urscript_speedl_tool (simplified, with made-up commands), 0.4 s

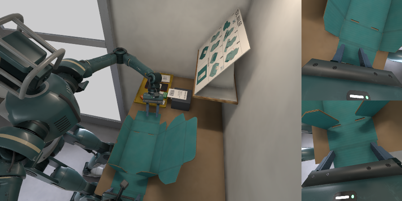R -110 819 245, 13 81 57, 98 0 -22, 110. L 7 795 659, -7 85 -52, -99 -1 11, 42. Base. Camera 1637, 0 72 70, 100 0 0

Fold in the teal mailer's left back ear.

right: speedl(in_tool([0.000, 0.000, 0.000, 0.00, 0.00, 0.00]), a=5)
right: rq_move(0)
left: speedl(in_tool([0.013, -0.141, 0.015, 0.05, -0.06, -0.07]), a=5)
left: rq_move(254)
set_base([0.000, 0.000, 0.000])
